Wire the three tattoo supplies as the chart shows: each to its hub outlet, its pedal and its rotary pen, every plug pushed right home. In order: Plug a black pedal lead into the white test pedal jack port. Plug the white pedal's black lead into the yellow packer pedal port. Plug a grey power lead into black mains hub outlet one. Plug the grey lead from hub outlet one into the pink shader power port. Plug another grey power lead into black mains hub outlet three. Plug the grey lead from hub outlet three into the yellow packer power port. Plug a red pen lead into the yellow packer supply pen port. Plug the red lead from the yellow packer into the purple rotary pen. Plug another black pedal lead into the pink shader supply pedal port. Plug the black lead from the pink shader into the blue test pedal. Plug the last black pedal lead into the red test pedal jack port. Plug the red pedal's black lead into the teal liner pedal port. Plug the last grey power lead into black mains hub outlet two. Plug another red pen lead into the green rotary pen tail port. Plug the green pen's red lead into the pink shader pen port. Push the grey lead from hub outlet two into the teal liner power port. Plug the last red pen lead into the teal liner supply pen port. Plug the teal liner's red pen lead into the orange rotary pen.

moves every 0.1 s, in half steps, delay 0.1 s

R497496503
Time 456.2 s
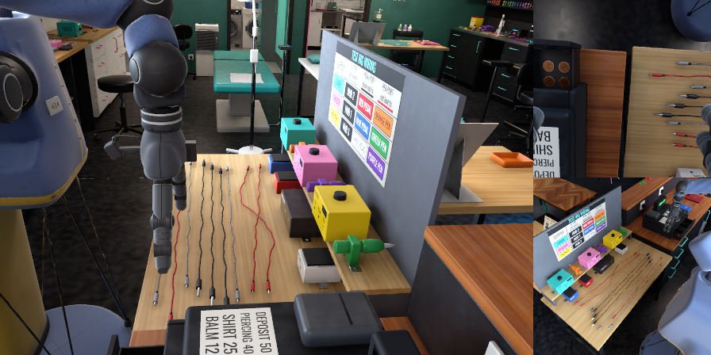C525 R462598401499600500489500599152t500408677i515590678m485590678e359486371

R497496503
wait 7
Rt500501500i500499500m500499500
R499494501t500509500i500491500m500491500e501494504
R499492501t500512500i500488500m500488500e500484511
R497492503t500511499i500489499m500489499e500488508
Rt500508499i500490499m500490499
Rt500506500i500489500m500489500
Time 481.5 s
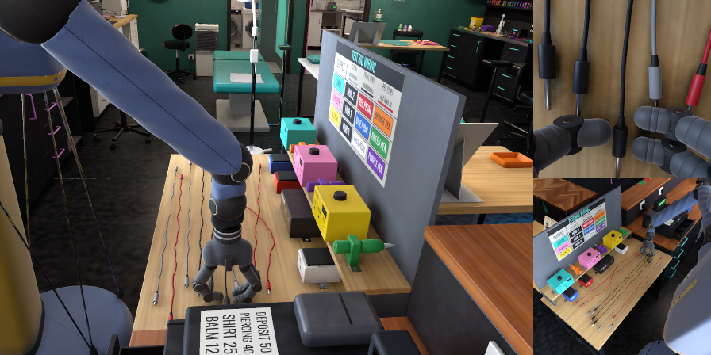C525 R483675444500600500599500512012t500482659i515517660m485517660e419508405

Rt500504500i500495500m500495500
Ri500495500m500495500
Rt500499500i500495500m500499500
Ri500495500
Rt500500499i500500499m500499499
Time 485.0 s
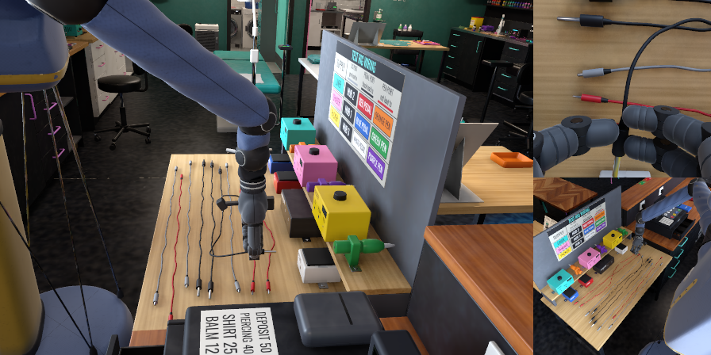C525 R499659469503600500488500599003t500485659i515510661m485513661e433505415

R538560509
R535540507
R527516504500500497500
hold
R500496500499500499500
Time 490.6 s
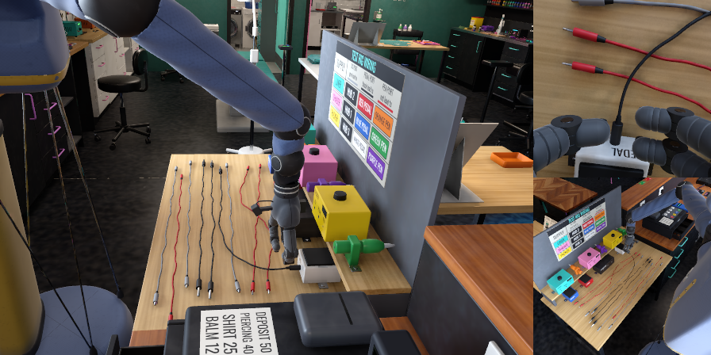C525 R515657474503600500479500598020t500478659i515521660m485521660e440505422

R462484605500472503500e533494532
R463492607500470503500
R462492608499470501500
R458496607499470501500
R461494610501470501500e545506554
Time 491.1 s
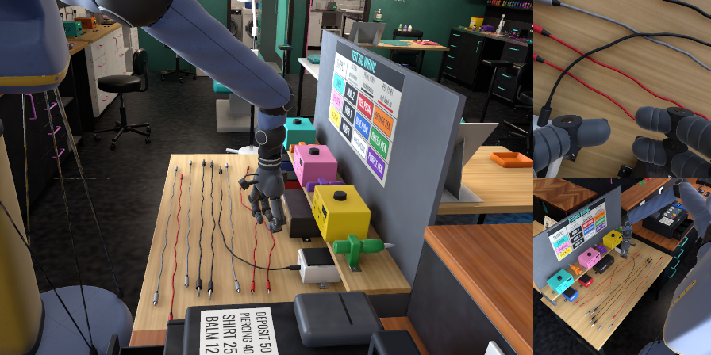C525 R505654501502600500454501589020t500478659i515521660m485521660e449505431

R461494607501470501500e546502559
R463494607500470500500
R462494608500470500500
R462492608499470501500
R461494607499470501500e545506571
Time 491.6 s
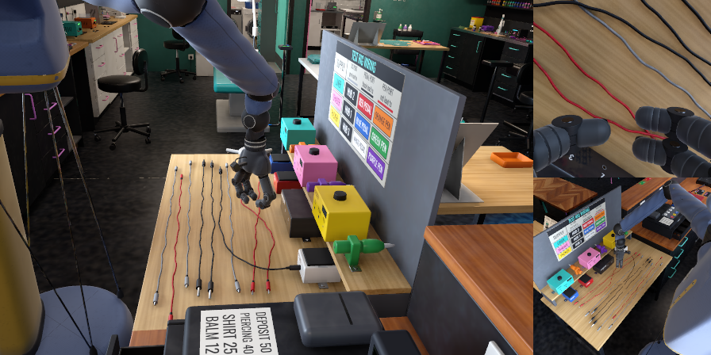C525 R494653532501600501429501571020t500478659i515521660m485521660e461506447

R461494607500470500500e544504576
R462494605500472500500e541504576
R463494607500472500500e539508583
R462494608500470500500e538508587
R462494608500470500500e535508590
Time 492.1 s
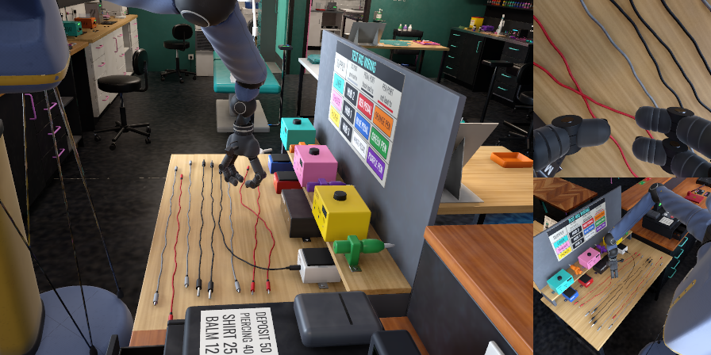C525 R484652561501600501413501549020t500478659i515521660m485521660e472507470

R461494607499470501500e533508593
R461494607499470501500e530506596
R462494605500470500500e526504597
R463494607500470500500e521506599
R463494607500470500500e517508600
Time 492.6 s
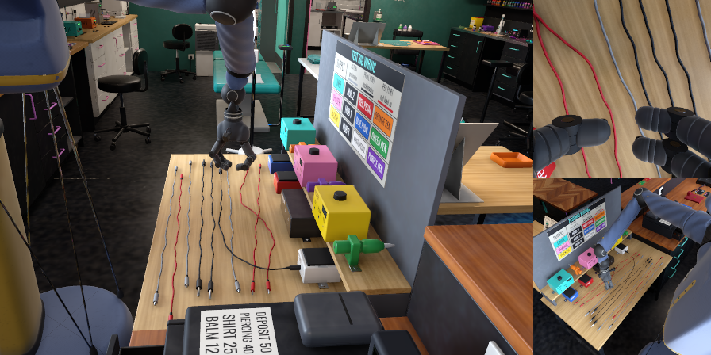C525 R475651590500600500403500522020t500478659i515521660m485521660e480508498

R461496607500470500500e513510602
R462498605500472500500e509508603
R463504601500472500500e504510602
R465510594500472500500e500514595
R470512574500476500500
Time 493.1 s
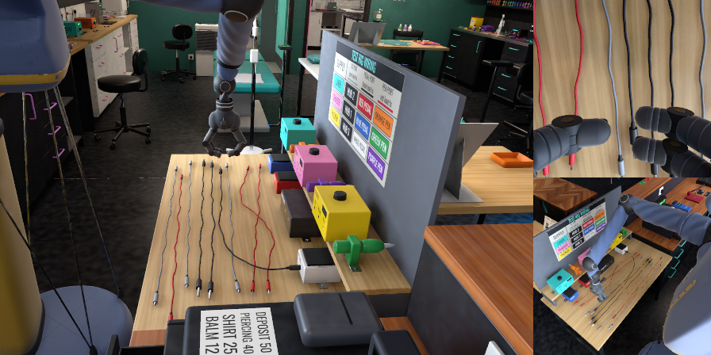C525 R466652615500600500400500498020t500478659i515521660m485521660e482510526

R478510551501484499500
R486506526501492499500
R494500509
hold
hold
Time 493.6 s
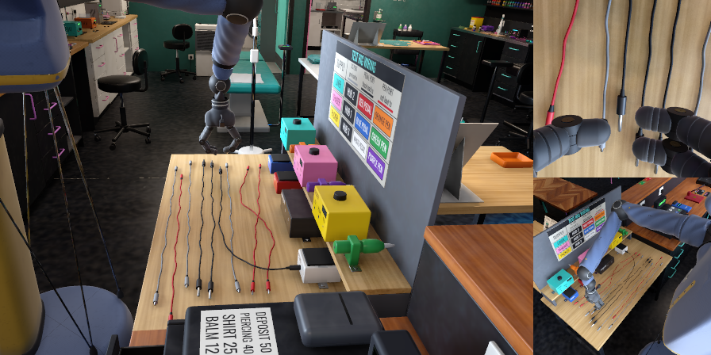C525 R462654624500600500401500488020t500478659i515521660m485521660e481512533

R496498501
hold
hold
R497500500
hold
hold
